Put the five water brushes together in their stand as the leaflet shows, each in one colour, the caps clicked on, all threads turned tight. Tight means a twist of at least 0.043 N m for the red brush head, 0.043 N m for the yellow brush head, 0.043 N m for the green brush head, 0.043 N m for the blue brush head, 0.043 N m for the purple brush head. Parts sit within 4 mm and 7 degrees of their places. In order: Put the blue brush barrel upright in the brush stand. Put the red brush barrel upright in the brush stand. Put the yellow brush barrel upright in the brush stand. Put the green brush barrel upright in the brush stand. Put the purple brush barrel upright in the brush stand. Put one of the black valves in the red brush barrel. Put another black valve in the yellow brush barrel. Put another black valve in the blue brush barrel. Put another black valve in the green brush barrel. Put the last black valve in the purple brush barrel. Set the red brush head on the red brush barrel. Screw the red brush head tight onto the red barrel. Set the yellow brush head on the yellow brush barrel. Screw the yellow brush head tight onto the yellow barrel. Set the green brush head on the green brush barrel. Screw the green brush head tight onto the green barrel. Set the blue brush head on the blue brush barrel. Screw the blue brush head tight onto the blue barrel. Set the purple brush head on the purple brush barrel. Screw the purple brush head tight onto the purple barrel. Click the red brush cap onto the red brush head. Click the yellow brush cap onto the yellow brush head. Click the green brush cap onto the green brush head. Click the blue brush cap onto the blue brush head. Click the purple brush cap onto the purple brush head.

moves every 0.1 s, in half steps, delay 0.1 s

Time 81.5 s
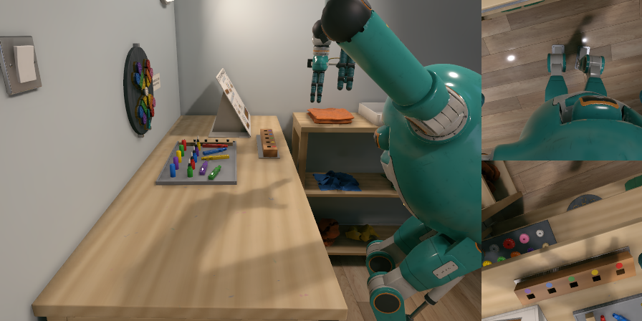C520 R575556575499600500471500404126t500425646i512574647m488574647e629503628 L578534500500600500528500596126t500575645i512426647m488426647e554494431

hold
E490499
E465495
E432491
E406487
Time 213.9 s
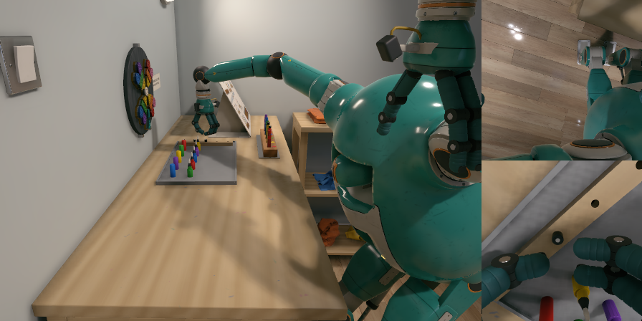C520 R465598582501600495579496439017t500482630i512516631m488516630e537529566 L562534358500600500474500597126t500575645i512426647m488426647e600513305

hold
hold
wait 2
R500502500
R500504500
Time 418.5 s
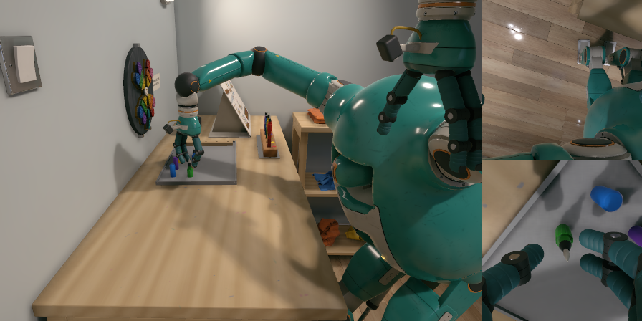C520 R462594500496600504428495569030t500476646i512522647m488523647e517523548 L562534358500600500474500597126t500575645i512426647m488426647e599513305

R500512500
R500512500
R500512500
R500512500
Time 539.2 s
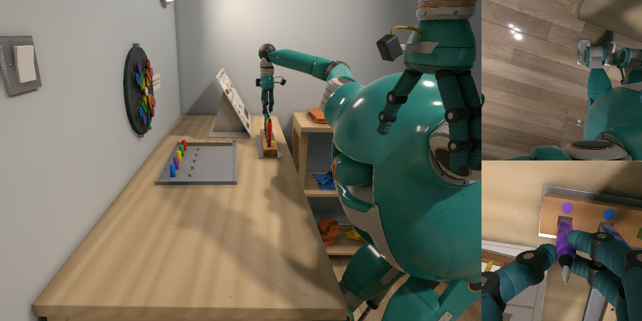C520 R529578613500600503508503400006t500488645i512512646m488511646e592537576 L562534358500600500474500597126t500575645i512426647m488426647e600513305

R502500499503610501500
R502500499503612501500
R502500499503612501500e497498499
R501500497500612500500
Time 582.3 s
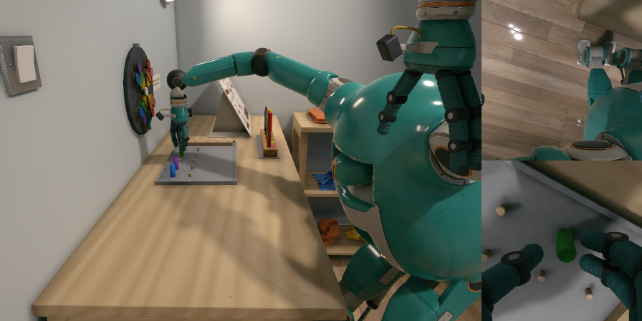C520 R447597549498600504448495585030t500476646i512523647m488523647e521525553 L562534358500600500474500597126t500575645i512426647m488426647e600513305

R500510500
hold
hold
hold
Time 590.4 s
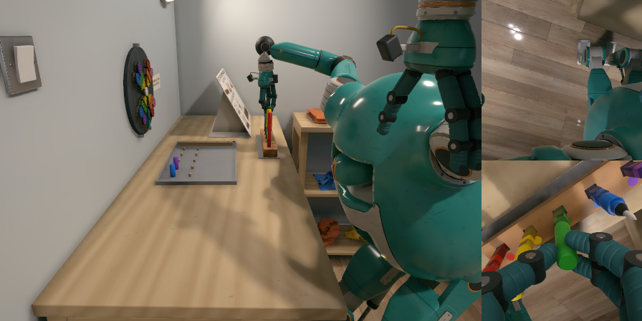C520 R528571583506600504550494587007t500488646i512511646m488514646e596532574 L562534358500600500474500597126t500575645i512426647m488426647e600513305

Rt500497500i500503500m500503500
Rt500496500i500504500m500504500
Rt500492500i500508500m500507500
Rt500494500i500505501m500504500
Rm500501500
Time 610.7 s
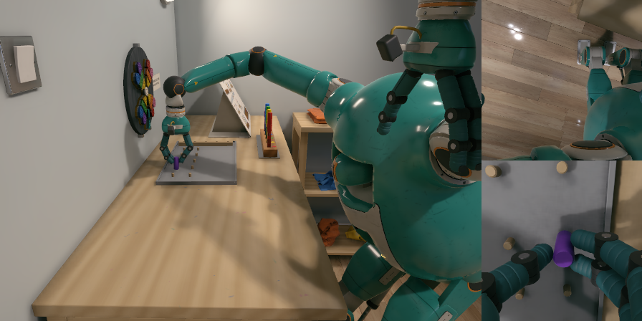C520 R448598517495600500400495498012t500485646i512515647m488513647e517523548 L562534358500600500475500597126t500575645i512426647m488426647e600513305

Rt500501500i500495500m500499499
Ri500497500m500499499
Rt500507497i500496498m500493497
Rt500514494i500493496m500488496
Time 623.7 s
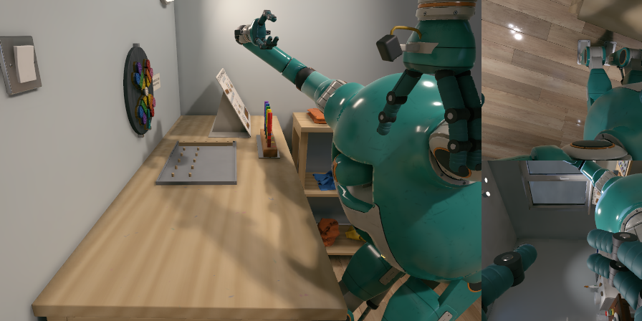C520 R529497544541491409501600491042t500470646i512529646m488529647e563544577 L562534358500600500475500597126t500575645i512426647m488426647e600513305

R525468506509472482500e440518487 Le503498501
R531472508512474487500e438514486
R534474511515474488500e438514481 Le497504499
R534476513515474488500e447504481
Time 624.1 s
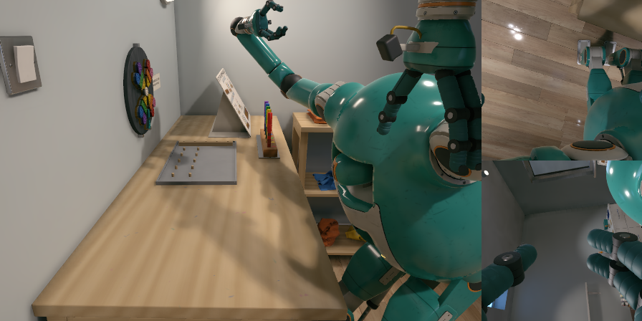C520 R535490545557491419514599499042t500470646i512529646m488529647e549549574 L562534358500600500475500597126t500575645i512426647m488426647e600513305

R535482515516476492500e448502480
R537490521518478496500e443506476
R538494523516480498500e447504476
R538496523516480498500e455496480
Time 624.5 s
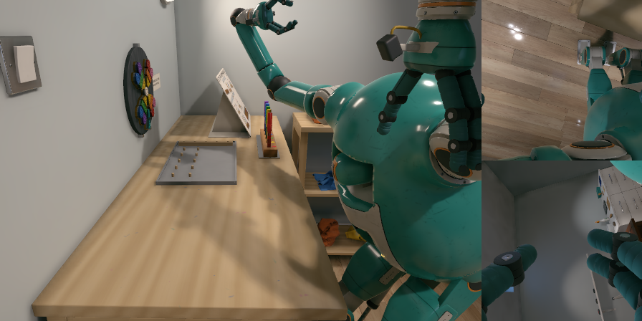C520 R543486549571497429518597515042t500470646i512529646m488529647e537550570 L562534358500600500475500597126t500575645i512426647m488426647e600513305

R536500525519480500500e455498475
R536508530518480504500e448492472
R532516531520482508500e448494467
R530520532520482508500e454488472
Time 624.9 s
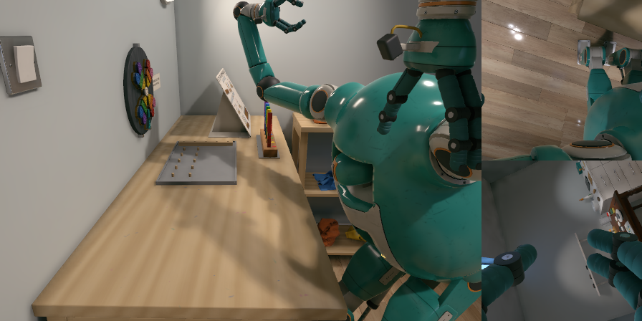C520 R551487555580507440514594530042t500470646i512529646m488529647e527549565 L562534358500600500475500597126t500575645i512426647m488426647e600513305

R531522534520482510500e457490468
R528532537522482514500e451486462
R522540537523484517500e449480459
R516542539524484519500e457476462
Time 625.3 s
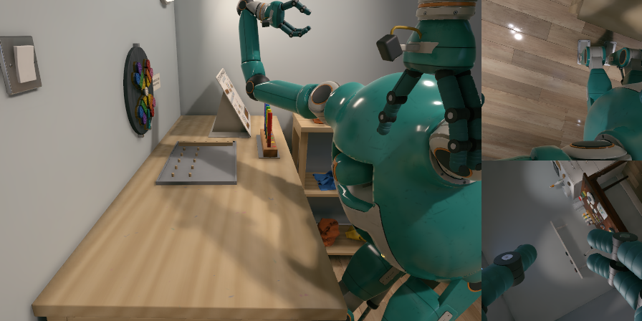C520 R558493563586522453502589546042t500470646i512529646m488529647e517547558 L562534358500600500475500597126t500575645i512426647m488426647e600513305

R509548537525486523500e454468455
R497556535525488527500e448460444
R489558534523490530500e455456446
R476562530525492534500e460446440 Le500502500
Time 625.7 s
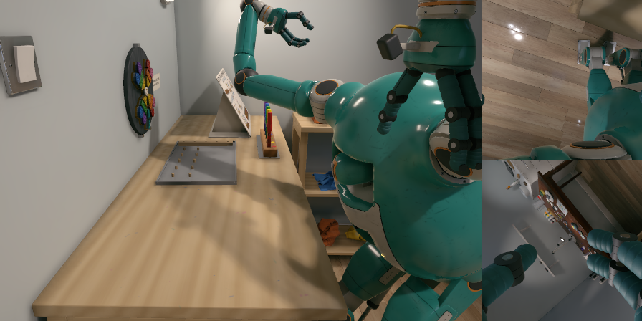C520 R560504571584544468483578560042t500470646i512529646m488529647e507540548 L562534358500600500475500597126t500575645i512426647m488426647e600512305

R466562525525496540500e465436436
R451564517522500545500e471426430
R436560510522504550500e480416426
R422552500519506555500e490408423
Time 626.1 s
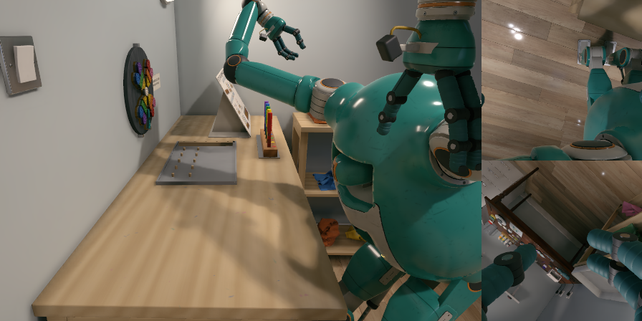C520 R552518577568570480461558572042t500470646i512529646m488529647e499527535 L562534358500600500475500597126t500575645i512426647m488426647e600513305

R412540486514510557500e503402425
R408524475509514554500e515404427
R410510466503516552500e525410432
R422498479508512546500e529420445
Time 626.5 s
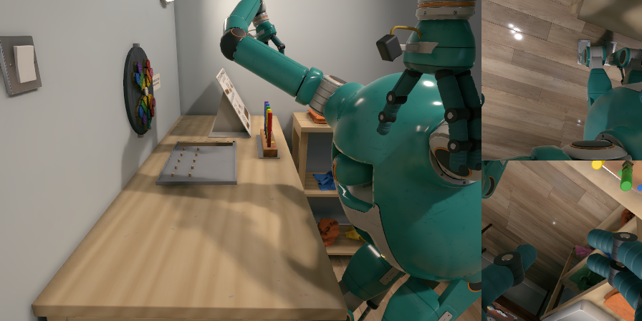C520 R532527575534593485449531580042t500470646i512529646m488529647e499507518 L562534358500600500475500597126t500575645i512426647m488426647e600513305

R440492504517508536500e525442457
R455492522523506528500e514470474
R469494526522506520500e504490486
R483496519515504512500
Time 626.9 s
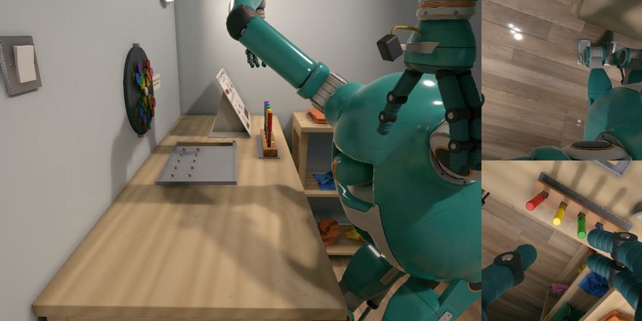C520 R518526574505600494449508586042t500470646i512529646m488529647e504495509 L562534358500600500475500597126t500575645i512426647m488426647e600513305

R492498507
R498498501
hold
hold
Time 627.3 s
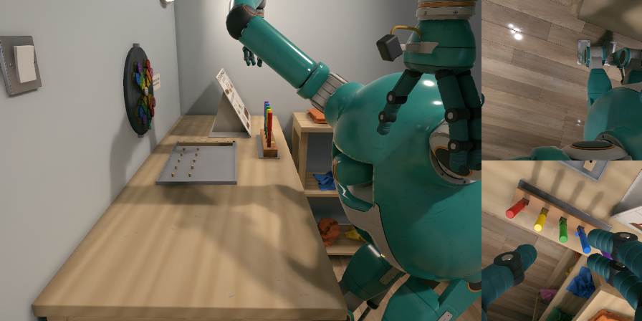C520 R515526577500600500450500587042t500470646i512529646m488529647e504494508 L562534358500600500475500597126t500575645i512426647m488426647e600513305

hold
hold
hold
hold
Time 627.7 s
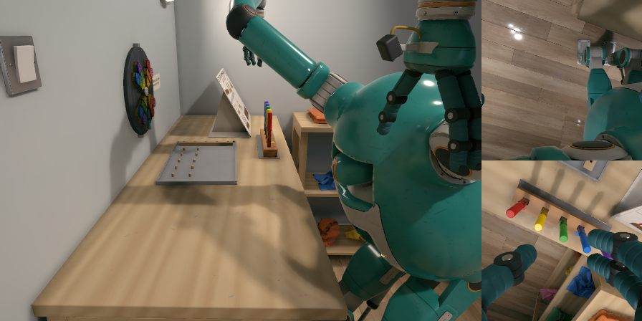C520 R515526577500600500450500587042t500470646i512529646m488529647e504494508 L562534358500600500474500597126t500575645i512426647m488426647e600513305

hold
hold
hold
hold
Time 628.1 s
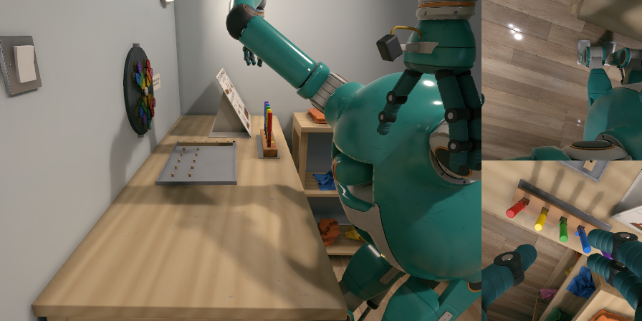C520 R515526577500600500450500587042t500470646i512529646m488529647e504494508 L562534358500600500474500597126t500575645i512426647m488426647e600513305

done
